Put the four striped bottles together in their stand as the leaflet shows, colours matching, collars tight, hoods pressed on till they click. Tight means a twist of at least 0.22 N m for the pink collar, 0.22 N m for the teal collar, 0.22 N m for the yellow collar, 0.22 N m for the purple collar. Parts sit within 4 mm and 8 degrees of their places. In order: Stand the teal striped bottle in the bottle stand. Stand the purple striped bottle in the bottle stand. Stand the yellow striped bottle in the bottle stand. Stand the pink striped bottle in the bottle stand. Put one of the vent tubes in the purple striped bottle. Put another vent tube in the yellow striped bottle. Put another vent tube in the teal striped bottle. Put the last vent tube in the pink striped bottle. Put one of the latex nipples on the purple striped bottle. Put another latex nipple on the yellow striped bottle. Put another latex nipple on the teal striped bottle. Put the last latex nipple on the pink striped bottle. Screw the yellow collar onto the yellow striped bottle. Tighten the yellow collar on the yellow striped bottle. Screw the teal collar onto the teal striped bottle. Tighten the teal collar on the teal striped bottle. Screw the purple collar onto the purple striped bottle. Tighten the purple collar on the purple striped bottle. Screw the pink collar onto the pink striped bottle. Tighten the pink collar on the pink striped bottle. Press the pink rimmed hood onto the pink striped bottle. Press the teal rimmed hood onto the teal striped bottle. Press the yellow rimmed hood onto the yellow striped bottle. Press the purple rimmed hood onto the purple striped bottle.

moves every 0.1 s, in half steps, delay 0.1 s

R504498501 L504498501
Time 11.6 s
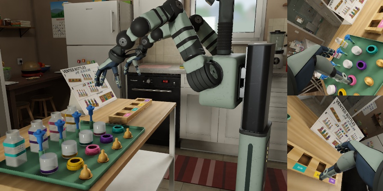C513 R482549608500600500416500554081t513490603i518589604m503590605r489590602e570481604 L464546501500600500584499445081t513510603i518411604m503410605r489410602e529473521

R504494501 L504494501
R504484501e498488501 L504484501e498488501
R502472501e496474501 L502470501e496472501
R502458501e496462501 L502458499e498460501
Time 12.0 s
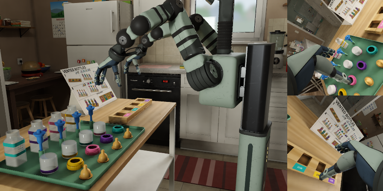C513 R482545608500600500416500554081t513490603i518589604m503590605r489590602e570478604 L464541501501600500584499445081t513510603i518411604m503410605r489410602e529470521

R504450501e499458498 L504448499e501456498
R504446499e501456498 L504446501e502456499
R504452499e498458499 L504452501e500458500
R504454501e498460499 L502454501e498458501
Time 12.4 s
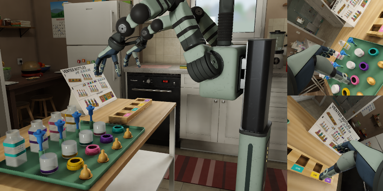C513 R482534608500600501416500554081t513490603i518589604m503590605r489590602e571469604 L464531501501600500584500445081t513510603i518411604m503410605r489410602e530460521

R501456502e498460499 L502456501e498460501
R502456501e498460499 L502456501e498460501
R504458499e498460501 L504458499e498460501
R504458499e498460501 L504458499e498460501
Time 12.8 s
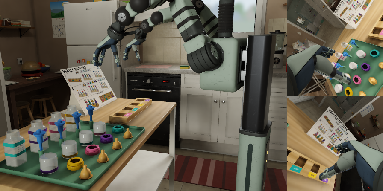C513 R482526608500600500416500554081t513490603i518589604m503590605r489590602e571460604 L464523501501600500584499445081t513510603i518411604m503410605r489410602e530451521

R504458501e498460501 L504458501e498460501
R504460501e496462501 L504458501e498460501
R504460501e496462501 L504458501e498460501
R504466501e495462503 L504466501e493462502
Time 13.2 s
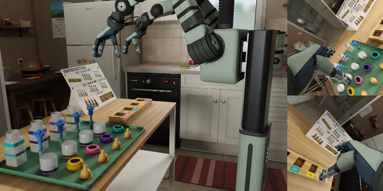C513 R482517608500600501416500554081t513490603i518589604m503590605r489590602e571451604 L464513501501600500584499445081t513510603i518411604m503410605r489410602e530442521

R504476501e495472503 L504478501e491470501
L502490501
hold
hold
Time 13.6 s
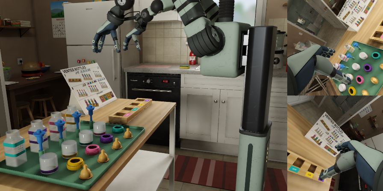C513 R482515608500600500416500554081t513490603i518589604m503590605r489590602e570447604 L464512501501600500584499445081t513510603i518411604m503410605r489410602e529438521

hold
hold
B500501501
B501505507
B503512517
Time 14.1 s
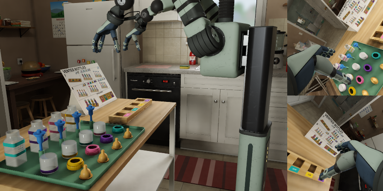C513 R482515608500600500416500554081t513490603i518589604m503590605r489590602e569447603 L464511501501600500584499446081t513510603i518411604m503410605r489410602e529438520

B505519529
B507527539
B508534549
B509540558
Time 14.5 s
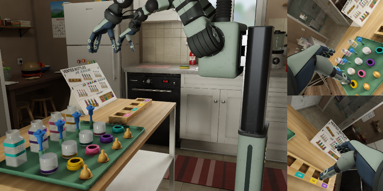C513 R466515587500600500410500544081t513490603i518589604m503590605r489590602e554447592 L460511478501600500590499456081t513510603i518411604m503410605r489410602e523438504

B510544565
L506498495 B511548571
B511552576
B511554579
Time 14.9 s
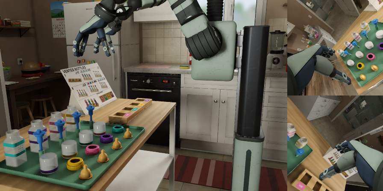C513 R444515542500600500403500525081t513490603i518589604m503590605r489590602e529447566 L460511435501600500597499475081t513510603i518411604m503410605r489410602e516438474

B511555580
B511555580
B511554578
B511552575
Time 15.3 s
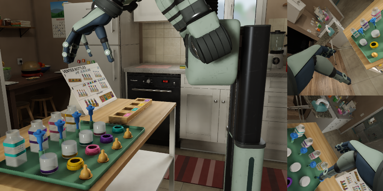C513 R431515493500600501400500504081t513490603i518589604m503590605r489590602e507447530 L470512392501600500600499496081t513510603i518411604m503410605r489410602e517438438

B511548571
B510543564
B508538556
B507533547
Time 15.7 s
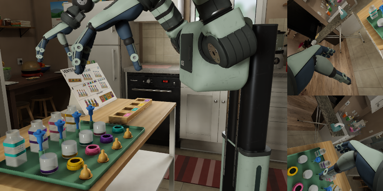C513 R429515445500600501401500484081t513490603i518589604m503590605r489590602e496447499 L487512353501600501599499516081t513510603i518411604m503410605r489410602e524438410

B506526538
R503498505 B505518528
B503511517
hold
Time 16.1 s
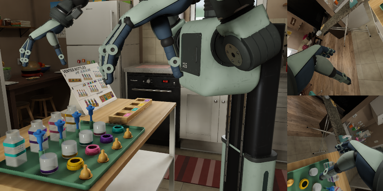C513 R432515420500600501404500474081t513490603i518589604m503590605r489590602e493447484 L500512335500600501597500526081t513510603i518411604m503410605r489410602e528438398

hold
hold
hold
hold
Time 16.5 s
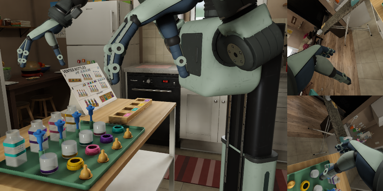C513 R432515421500600500404500473081t513490603i518589604m503590605r489590602e493447483 L500511336501600500596499526081t513510603i518411604m503410605r489410602e528438397

hold
hold
hold
hold
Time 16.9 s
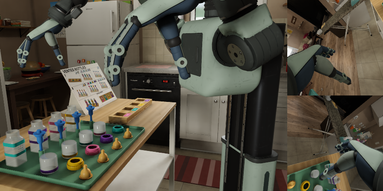C513 R432515419500600501404500473081t513490603i518589604m503590605r489590602e493447483 L500512335501600501596499527081t513510603i518411604m503410605r489410602e528438397

hold
Rr500497501
Ri501500500m501500500r500480499
Ri502500500r501451484 L502500501
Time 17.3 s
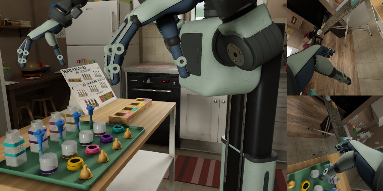C513 R432515420500600500404500473081t513490603i518589604m503590605r489588603e493447483 L500511335500600500596499527081t513510603i518411604m503410605r489410602e528438397

Rm502500500r502450462
Rr502468458
hold
hold
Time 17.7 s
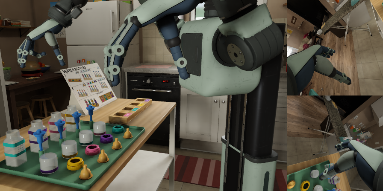C513 R432515420500600500404500473081t513490603i520589604m505590605r491534564e493447483 L500512335501600500596499527081t513510603i518411604m503410605r489410602e528438397

Rr500500495
R498504506500502500500t500502501i500495501m500498500r500501496
R485518516500506500500t500506501i500491501m500494500
R468534530500510500500t500509501i500489501m500491500
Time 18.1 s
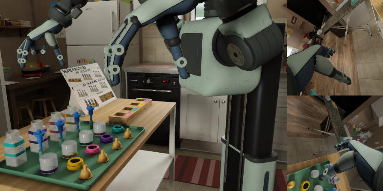C513 R430516421500600501403500475081t513492604i520584605m505587605r491534556e492448483 L500512335500600500596499527081t513510603i518411604m503410605r489410602e528438397

R454550542500512500500t500510501i500495500m500489500
R447558551500512500500t500505500i500496500m500495500
R444562554500510500500t500505500i500497500m500495500
R442564553499510502500t500504500m500496500
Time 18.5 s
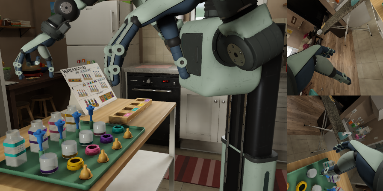C513 R421527429500600501402500482065t513500605i520577605m505578605r491534555e485454485 L500512335501600500596499527081t513510603i518411604m503410605r489410602e528438397

R442566553499512502500t500506500i500498500
R444564554500512500500t499500500i500501500m500499500
R443564556500512500500t500499500i501500500
R442566553499512502500t500499500i500499500
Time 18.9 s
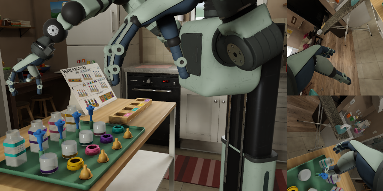C513 R406542441500600501400500492059t512504605i520576606m505575605r491534555e476463487 L500512335500600500596499527081t513510603i518411604m503410605r489410602e528438397

R442568553499512502500i500499500
R445568550500512500500
R447566549500510500500
R453564544499510502500
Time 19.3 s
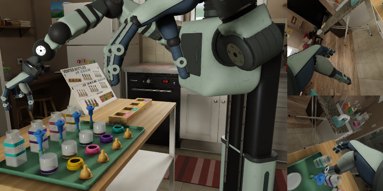C513 R395555450501600501400501500059t513504605i520575606m505575605r491534555e469476487 L500512335500600500596499527081t513510603i518411604m503410605r489410602e528438397

R460556540499512502500
R467548532499512502500
R473540525499512502500
R482530518500510500500
